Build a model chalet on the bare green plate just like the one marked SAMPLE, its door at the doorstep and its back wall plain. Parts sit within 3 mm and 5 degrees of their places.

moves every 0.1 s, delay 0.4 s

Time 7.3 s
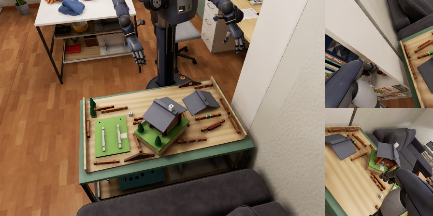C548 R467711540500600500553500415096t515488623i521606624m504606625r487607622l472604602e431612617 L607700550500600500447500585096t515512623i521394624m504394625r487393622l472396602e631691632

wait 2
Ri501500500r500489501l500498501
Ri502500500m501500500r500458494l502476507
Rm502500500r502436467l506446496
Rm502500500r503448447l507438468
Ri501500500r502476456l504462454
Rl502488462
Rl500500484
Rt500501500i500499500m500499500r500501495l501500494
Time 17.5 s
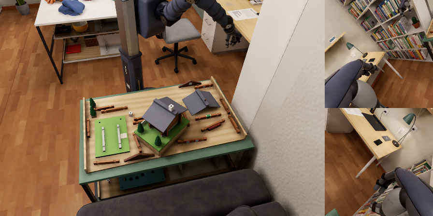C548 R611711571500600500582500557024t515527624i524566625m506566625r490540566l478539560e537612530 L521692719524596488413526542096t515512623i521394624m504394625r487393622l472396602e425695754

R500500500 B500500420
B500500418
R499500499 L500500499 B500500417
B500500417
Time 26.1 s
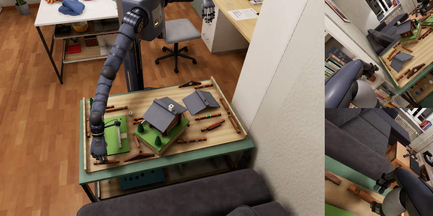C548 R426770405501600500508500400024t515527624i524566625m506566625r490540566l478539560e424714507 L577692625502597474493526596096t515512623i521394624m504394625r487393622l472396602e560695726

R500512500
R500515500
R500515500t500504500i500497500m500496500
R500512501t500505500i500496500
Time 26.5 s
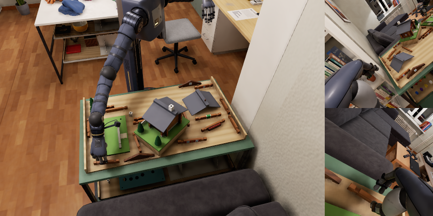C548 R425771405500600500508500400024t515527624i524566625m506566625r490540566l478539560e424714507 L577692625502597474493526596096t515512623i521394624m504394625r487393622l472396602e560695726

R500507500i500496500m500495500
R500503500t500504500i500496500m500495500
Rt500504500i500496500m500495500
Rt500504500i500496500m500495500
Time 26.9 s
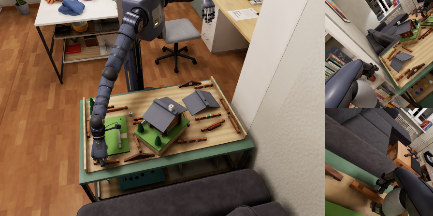C548 R425777405500600500508500400023t515528624i524566625m506565625r490540566l478539560e427715506 L577692625502597474493526596096t515512623i521394624m504394625r487393622l472396602e560695726

Rt500502500i500496500m501500500
Rt500505498i499498499m500498498l501500499
Rt501512496i499496498m500495497r500500497l501500497
Rt501517494i498494497m499492496
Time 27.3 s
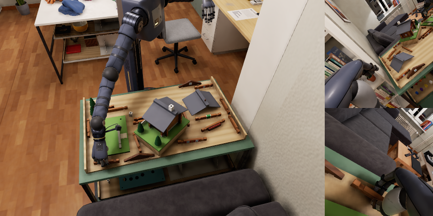C548 R425779405500600500508500400012t515533624i524560625m506559625r490540566l478539560e428715506 L577692625502597474493526596096t515512623i521394624m504394625r487393622l472396602e560695726

Rt501515495r500500497
Ri499493498m499492497r500500497l500500498
Rl501500498
Rr500500497l501500498
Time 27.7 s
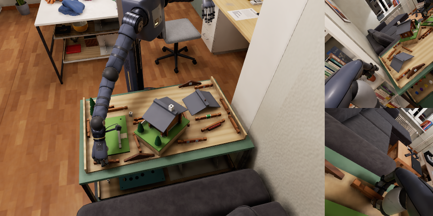C548 R425779405500600500508500400009t515535624i524558625m506558625r490540565l479540559e428715506 L577692625502597474493526596096t515512623i521394624m504394625r487393622l472396602e560695726

Rr500500497l500501498
R499495500
R499487501r500501497l500500498
R502483505l500501498
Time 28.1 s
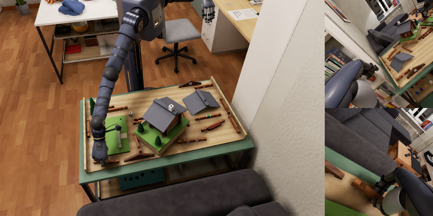C548 R425779405500600500508500400007t515536624i524558625m506557625r490540561l479540556e428715506 L577692625502597474493526596096t515512623i521394624m504394625r487393622l472396602e560695726

R505485512500499501500
R507486522500498501500
R510484533500496500500r500501499l500501499
R509488539499495499500
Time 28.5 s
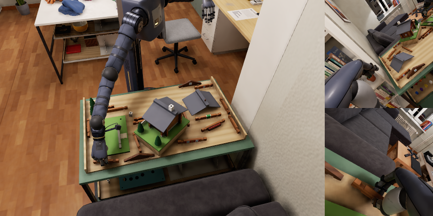C548 R425776405500600500508500400007t515536624i524558625m506557625r490540558l479540553e426715507 L577692625502597474493526596096t515512623i521394624m504394625r487393622l472396602e560695726

R505496539499494499500
R501503533499495499500r499502499
R499506524500497499500e489506523
R499506514
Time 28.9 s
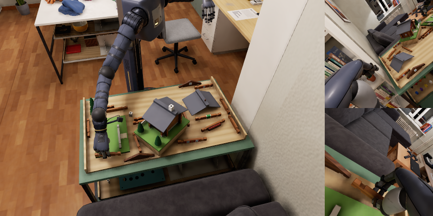C548 R428770414499600500511500401007t515536624i524558625m506557625r490541557l478542552e419720517 L577692625502597474493526596096t515512623i521394624m504394625r487393622l472396602e560695726

R500504506
hold
hold
hold
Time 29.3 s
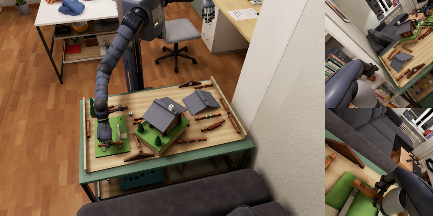C548 R430769428500600497517497402007t515536624i524558625m506557625r490543556l478542551e412726531 L577692625502597474493526596096t515512623i521394624m504394625r487393622l472396602e560695726

R500502498500496499500
R500505497500493499500
R500507498
R500507500
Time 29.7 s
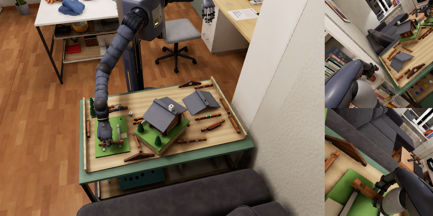C548 R430770429500600498518498402007t515536624i524558625m506557625r490543556l478542551e412726532 L577692625502597474493526596096t515512623i521394624m504394625r487393622l472396602e560695726

R500508501
R500508501
R500508500
R500505499
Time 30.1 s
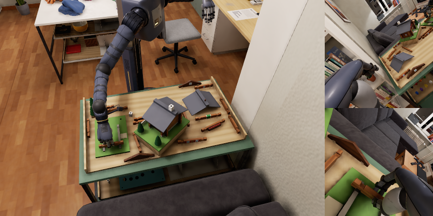C548 R430773428501600498524498403007t515536624i524558625m506557625r490543556l478542551e412725531 L576692625502597474493526596096t515512623i521394624m504394625r487393622l472396602e560695726

hold
R500501500
hold
hold
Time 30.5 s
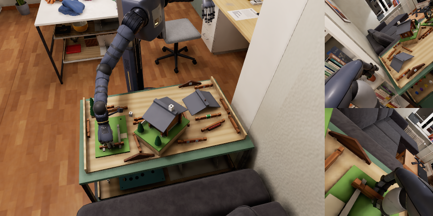C548 R430776429502600498524498403007t515535624i524558625m506557625r490543556l478542551e413726531 L577692625502596474493526596096t515512623i521394624m504394625r487393622l472396602e560695726

R499501501t500508498i499497499m500496499
Rt500499500i500499500m500499500
R499500501t500498500i500501500m500501500
Rt500497500i500503500m500503500
R500499501t500497500i500504500m500504500
R500497500t500501500i500499500m500500499
R500492500t500497500i500504500m500505500r500499502l500499501
R499487500t500497500r501496503l501498505
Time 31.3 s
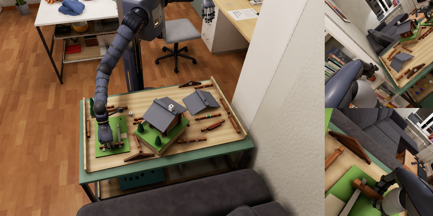C548 R430776429502600498524498403009t515534624i524559625m506558626r490543556l478542551e413726531 L577692625502597474493526596096t515512623i521394624m504394625r487393622l472396602e560695726

R494479502500499502500t500496500r500499505l500499503
R488471505500499506500i500502500r500499504l501498505
R480461510500499512500i500501500m501501500r500500506l500500503
R473455514501499518500r500499505l500500502
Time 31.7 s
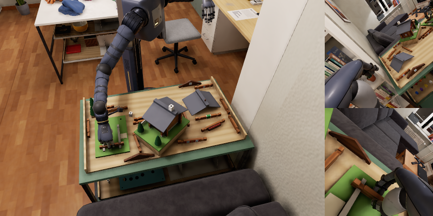C548 R429775429501600498524498403014t515532624i524561625m506561625r490543556l478542551e412726532 L577692625502597474493526596096t515512623i521394624m504394625r487393622l472396602e560695726

R467456518502499520500r500500504l500500502
R464461521504500518500r500500502
R465469520504500514500
R470476517503500510500
